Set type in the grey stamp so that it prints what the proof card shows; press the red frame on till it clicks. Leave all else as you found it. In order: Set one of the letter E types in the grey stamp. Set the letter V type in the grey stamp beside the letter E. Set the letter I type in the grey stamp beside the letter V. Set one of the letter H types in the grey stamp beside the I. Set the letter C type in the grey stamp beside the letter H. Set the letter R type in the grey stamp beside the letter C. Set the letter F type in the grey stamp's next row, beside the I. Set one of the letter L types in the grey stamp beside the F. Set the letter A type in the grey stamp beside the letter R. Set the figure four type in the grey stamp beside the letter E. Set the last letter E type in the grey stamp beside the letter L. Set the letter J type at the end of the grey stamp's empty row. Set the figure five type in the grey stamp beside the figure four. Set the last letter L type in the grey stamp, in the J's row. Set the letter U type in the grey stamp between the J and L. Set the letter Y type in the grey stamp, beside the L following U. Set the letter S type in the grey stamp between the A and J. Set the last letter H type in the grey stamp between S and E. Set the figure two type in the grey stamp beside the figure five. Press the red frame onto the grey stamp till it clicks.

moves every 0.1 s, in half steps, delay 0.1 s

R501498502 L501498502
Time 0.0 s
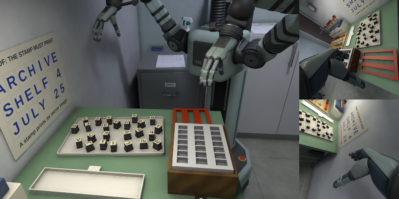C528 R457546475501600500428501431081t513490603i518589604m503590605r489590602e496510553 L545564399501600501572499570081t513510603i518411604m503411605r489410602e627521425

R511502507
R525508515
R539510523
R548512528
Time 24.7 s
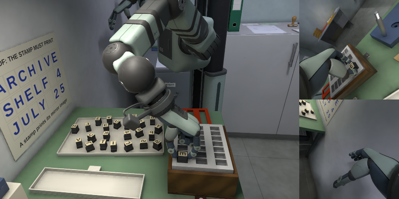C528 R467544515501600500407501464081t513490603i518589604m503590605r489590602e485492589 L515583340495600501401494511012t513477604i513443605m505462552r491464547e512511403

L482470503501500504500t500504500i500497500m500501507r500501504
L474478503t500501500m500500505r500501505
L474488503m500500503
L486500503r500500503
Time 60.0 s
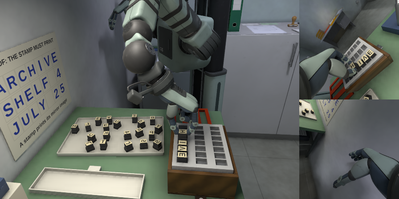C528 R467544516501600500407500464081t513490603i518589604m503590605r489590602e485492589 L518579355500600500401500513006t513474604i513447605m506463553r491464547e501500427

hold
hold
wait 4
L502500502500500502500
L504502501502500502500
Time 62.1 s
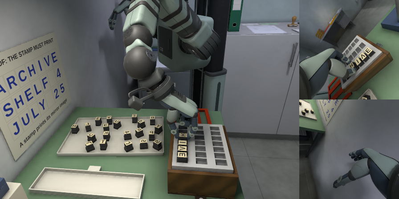C528 R467544516501600500407500464081t513490603i518589604m503590605r489590602e485492589 L518582355499600500401499513005t512472603i513447605m506463553r491464547e501502425

L502518500
L502516502
L502516502
hold
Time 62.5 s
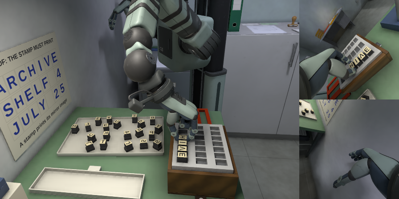C528 R467544516501600500407500464081t513490603i518589604m503590605r489590602e485492589 L518584355500600500401500513005t512473603i513448605m506463553r491464547e501502425

hold
L502510502t502487496i502513496
L502504502500500500500t500501500i500501500
L502502502i500499500
hold
L502500502t501500500i500499500
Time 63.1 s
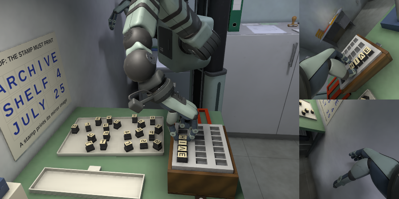C528 R467544516501600500407501464081t513490603i518589604m503590605r489590602e485492589 L518584355500600500401500513008t512475603i513446605m506463553r491464547e501502425

L502498502t500501500i500499500
L502488502t500505500i500495500
L500476502t500509500i500492500m500501504r500501504
L491466506500502500500i500494500m500501506
L480464512500504500500t501504501m500501507r500501504
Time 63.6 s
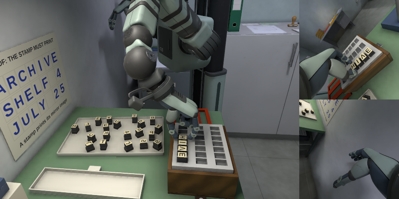C528 R467543516501600500407501464081t513490603i518589604m503590605r489590602e485492589 L518582355500600500401500513015t512479604i513441605m506463554r491464548e501501426

L457476522500508500500m500500505r500501504
L434490530500512500500t500500501r500501504
L413498538500516500500m500500502
L400498545500518500500
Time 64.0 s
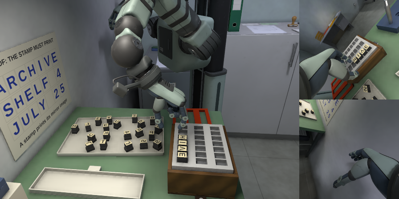C528 R468543516501600500407500464081t513490603i518589604m503590605r489590602e485492589 L508577359500600500402500519020t513484605i513438605m506464561r492466554e500500432

L393498548500520500500r500500501
L393500548500520500500
L393508548500520500500
L392518546500520500500
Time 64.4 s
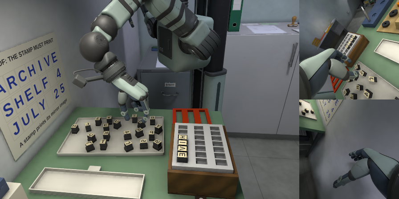C528 R467544516501600500407501464081t513490603i518589604m503590605r489590602e485492589 L486577368500600500405500532020t513484605i513438605m506464562r491466555e495502440

L394534546500520500500
L398550543500518500500
L415558538500516502500
L436558528500512502500
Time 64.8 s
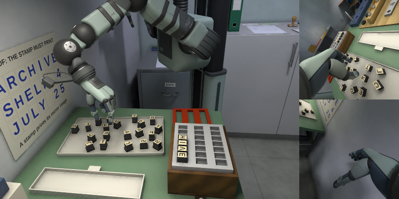C528 R467544516501600500407500464081t513490603i518589604m503590605r489590602e485492589 L463584378501600500411501546020t512484605i513438605m506464562r491466556e488510444

L460542517500508502500
L479526510
L494510503
hold
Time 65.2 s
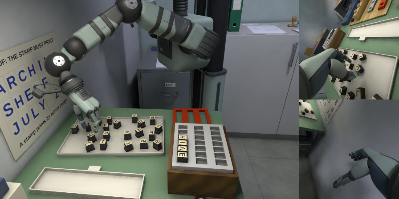C528 R467544516501600500407501464081t513490603i518589604m503590605r489590602e485492589 L452593382500600500414500551020t512484605i513438605m506464562r491466556e483518443

hold
hold
hold
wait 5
Le498508490
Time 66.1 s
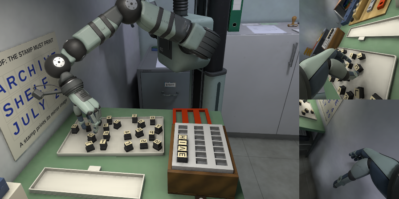C528 R467544516501600500407500464081t513490603i518589604m503590605r489590602e485492589 L452594382500600500414500551020t512484605i513438605m506464562r491466556e483518443

L500500500
L502502500t500497500
L504510499t500494500i500504501e494512489
L506520499502502500500t500491500i500507501
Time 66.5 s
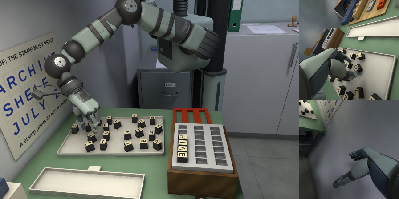C528 R467544516501600500407501464081t513490603i518589604m503590605r489590602e485492589 L452594382500600500414500551019t513483605i513438605m506464562r491466556e483519442

L504526499t500494500i500510500
L502524500500500500500t500495500i500506500
L502514502t500495500i500506500
Lt500496499i500504499
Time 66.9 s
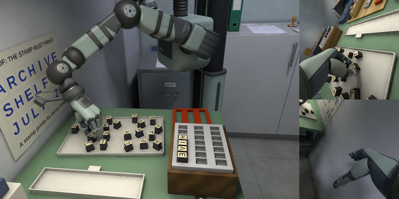C528 R467544516501600500407500464081t513490603i518589604m503590605r489590602e485492589 L452599382500600500414500552008t513475605i513446606m506464562r491466556e482521439

Lt501492497i502509497m500500498r500500498
Lt501489496i502511496m500500497
Li502511496r500500497
L502498500t501488496i502512496m500500497
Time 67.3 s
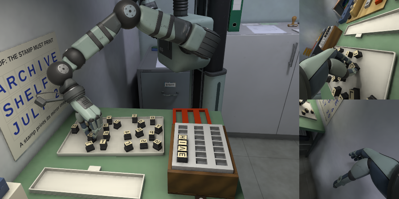C528 R467544516501600500407500464081t513490603i518589604m503590605r489590602e485492589 L453599382500600500414500551006t513474604i513448605m506464560r491466554e482521439

L502490500r500500498
L502476500m500500497r500500498
L508452499500506500500
L516430497500514500500t501488497m500500497r500500498
